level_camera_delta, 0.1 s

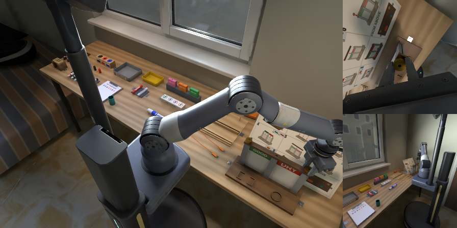R 512 813 486, 0 100 0, 10 0 -100, 27. Base. Camera 1792, -3 71 71, 100 4 0

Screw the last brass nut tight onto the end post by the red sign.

R501500500499457499513 B500500500
